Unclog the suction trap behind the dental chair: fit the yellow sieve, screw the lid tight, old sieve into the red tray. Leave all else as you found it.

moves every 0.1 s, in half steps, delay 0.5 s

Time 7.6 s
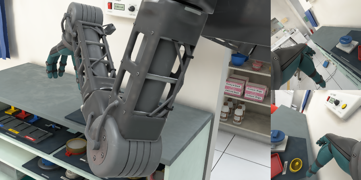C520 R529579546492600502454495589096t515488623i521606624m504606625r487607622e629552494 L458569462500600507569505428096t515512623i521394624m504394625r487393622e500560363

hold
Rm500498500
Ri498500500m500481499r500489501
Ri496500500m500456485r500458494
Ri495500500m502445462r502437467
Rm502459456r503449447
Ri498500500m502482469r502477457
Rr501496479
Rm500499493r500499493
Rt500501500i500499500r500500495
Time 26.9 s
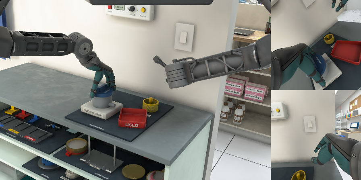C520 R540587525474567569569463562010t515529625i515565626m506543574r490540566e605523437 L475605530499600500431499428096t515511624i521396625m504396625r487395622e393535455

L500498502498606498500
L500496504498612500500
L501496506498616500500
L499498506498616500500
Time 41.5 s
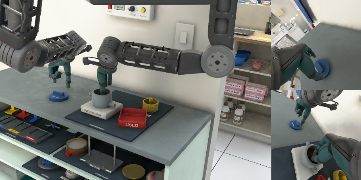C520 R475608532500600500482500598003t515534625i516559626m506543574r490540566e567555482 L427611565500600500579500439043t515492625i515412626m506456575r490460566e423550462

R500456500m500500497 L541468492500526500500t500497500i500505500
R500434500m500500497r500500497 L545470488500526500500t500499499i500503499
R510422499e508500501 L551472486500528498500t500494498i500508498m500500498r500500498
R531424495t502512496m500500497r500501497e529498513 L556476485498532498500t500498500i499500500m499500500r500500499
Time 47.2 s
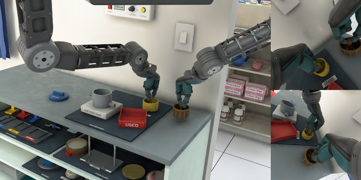C520 R551611521500600501457500590002t516535624i516558625m506545563r490543556e635509490 L522612541501600500443500418001t515465624i516441625m506456570r490460562e435551468

L423444485m500500497r500499498e427486486
L405468482e416482471
L399486479e413478462
L399498481m500499499r500499499e415474458
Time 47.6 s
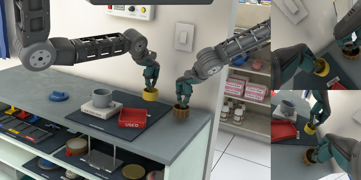C520 R551611521500600501457500590002t515535624i516558626m506545563r490543556e635509490 L521599541501600500443500418001t515465624i516441625m507456567r490459558e432550469

L403500481500500500500e421470457
L413500484e431468460
L423502485e441470465
L437504488e452472472
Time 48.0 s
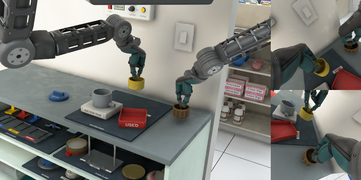C520 R551611521500600500457500590002t515535624i516558626m506545563r490543556e635509490 L504589538500600500443500418001t515465624i516441625m507456564r490458556e418547465

L449508489
L466512493
L480516496
L492512497
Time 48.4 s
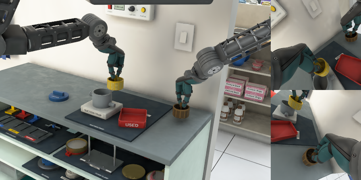C520 R551611521500600500457500590002t515535624i516558626m506545563r490543556e635509490 L485589534500600501443500418002t515465624i516441625m507455563r490457556e402541457

hold
L500502500
hold
hold
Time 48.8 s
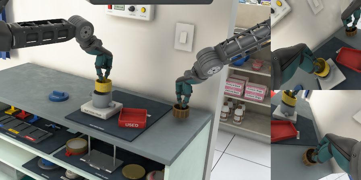C520 R551611521500600500457500590002t515535624i516558626m506545563r490543556e635509490 L475591532500600501443500418002t515465624i516441625m507455563r490457555e394537451

L498498502504500500500
L496498502506500499500
L496504500
L500508500
L502510500
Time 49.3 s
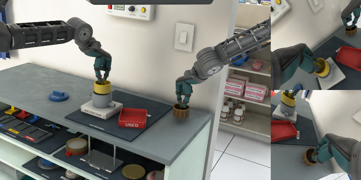C520 R551611521500600501457500590002t515535624i516558626m506545563r490543556e635509490 L475592532500600500443500418002t515465624i516441625m507455563r490457555e394536451

L500512500
L500512500
L500512500t502490497
L502514496
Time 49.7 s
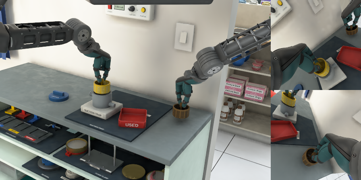C520 R551611521500600501457500590002t515535624i516558626m506545563r490543556e635509490 L474593532500600503443503418002t515465624i516441625m507455563r490457555e393536449

L500512500
L500512500
L500512500
L500510500
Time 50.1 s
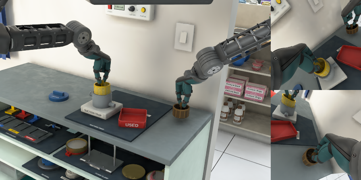C520 R551611521500600501457500590002t515535624i516558626m506545563r490543556e635509490 L474595532500600503443503418001t515465624i516441625m507455563r490457555e394537449

L500510500
L500510500
L500512500
L500512500
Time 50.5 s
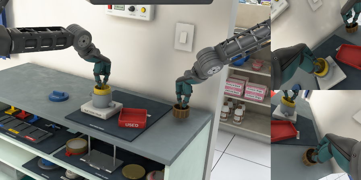C520 R551611521500600501457500590002t515535624i516558626m506545563r490543556e635509490 L474597532500600503443503418002t516465624i516441625m507455563r490457555e394537449

L500510500
L500510500
L500512500
L500512500
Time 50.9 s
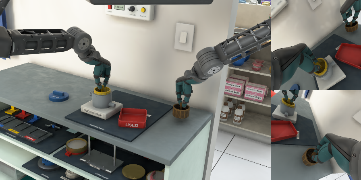C520 R551611521500600501457500590002t515535624i516558626m506545563r490543556e635509490 L474600532501600503443503418002t516465624i516441625m507455563r490457555e395538449

L500510500
L500510500
L500510500
L500512500
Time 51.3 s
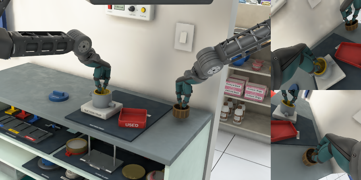C520 R551611521500600501457500590002t515535624i516558626m506545563r490543556e635509490 L474602532501600503443503418002t516465624i516441625m507455563r490457555e396538449

Rt501511497 L500512498
L502512498
L500510500
L500506500
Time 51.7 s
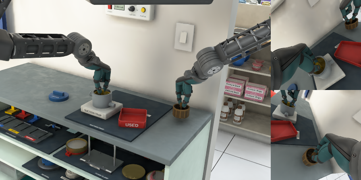C520 R551611521500600501457500590002t515535624i516558626m506545563r490543556e635509490 L474604532500600503443503418002t516465624i516441625m507455563r490457555e396539449

hold
hold
Lt501495498i500506498
Lt501500500i500501500
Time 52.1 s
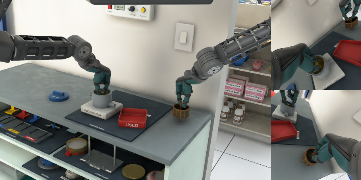C520 R551611521500600501457500590002t515535624i516558625m506545563r490543556e635509490 L474607532501600503443503418002t515465624i516441625m507455563r490457555e397539448

Lt500502500i500498500
Lt500503500i500496500
Lt500503500
hold
Lm500499503r500501504
Lt500501500m500500505r500501505
L500490500i499500500m500503506r500500506
L500472500t500501500m500502506r500501506
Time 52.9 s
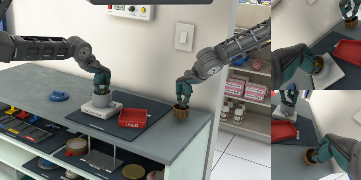C520 R551611521500600501457500590002t515535624i516558625m506545563r490543556e635509490 L474607532501600503443503418005t515467624i516439625m507455563r490457555e397539448

L498456504500492500500m500499504r500501505
L493444507500482500500m499499504
L483452515500472500500r500501502
L466470525500464500500
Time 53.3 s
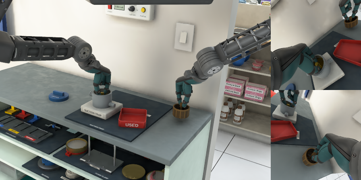C520 R551611521500600501457500590002t515535624i516558625m506545563r490543556e635509490 L474607532501600503443503418008t515469624i516436625m507455565r490458559e397539448

L455488532500462500500m500500502
L449500534500462500500e508508495
L449506534500462500500m500500501e510508499
L449506536500462500500
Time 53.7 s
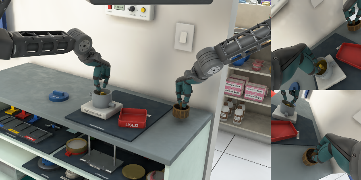C520 R551611521500600501457500590002t515535624i516558625m506545563r490543556e635509490 L474599533500600503448503415009t515470624i515436625m507456572r490459565e396539447

L449504536500462500500
L449504536500460500500
L449506534500460500500
L449506534500462500500
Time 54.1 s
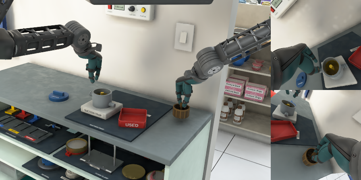C520 R551611521500600501457500590002t515535624i516558625m506545563r490543556e635509490 L465595539500600503472503404008t515470624i515436625m506456574r490460566e398540445

L449504536500462502500
L449504536500462502500
L449506536500462500500
L449506534500462500500
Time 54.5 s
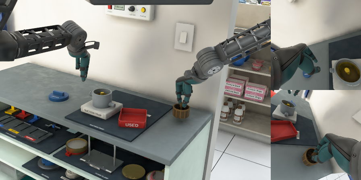C520 R551611521500600501457500590002t515535624i516558625m506545563r490543556e635509490 L454596546500600502501502400008t515470624i515436625m506456574r490460566e401543445

L449510534500462500500e521506530
L453516534500462500500e521506532
L453526530500462500500
L460534527500462500500
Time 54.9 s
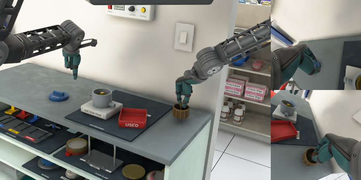C520 R551611521500600501457500590002t515535624i516558625m506545563r490543556e635509490 L443598553500600502528502404008t515470624i515436625m506456574r490460566e406545448

L468544521498462500500
L476550518500462502500
L485548511500466502500
L494542501500474500500
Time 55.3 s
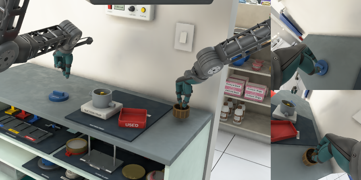C520 R551611521500600501457500590002t515535624i516558625m506545563r490543556e635509490 L432600560500600501554501416008t515470624i515436625m506456574r490460566e411547454

L498526500500484500500
L500512500
hold
hold
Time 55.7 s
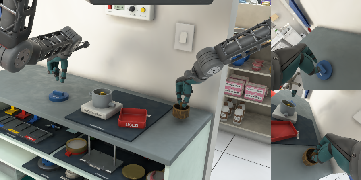C520 R551611521500600501457500590002t515535624i516558625m506545563r490543556e635509490 L425609565500600500575500434008t515470624i515436625m506456574r490460566e419549460

hold
Lt500502501i500498501m500500501
Lt499510502i500487502m500500510r500501505
Lt499525502i502473501m498486534r499499524
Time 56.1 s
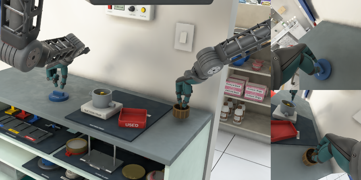C520 R551611521500600501457500590002t515535624i516558625m506545563r490543556e635509490 L424615566500600500583500444008t515470624i515436625m506456574r490460566e424550463

Lt500535499i502468499m498463546r498473550
Lt501532497i505472497m497442538r498446550
Li505483497m500457517r498436529
Lm500474502r500463507
Lm501488499r500482498
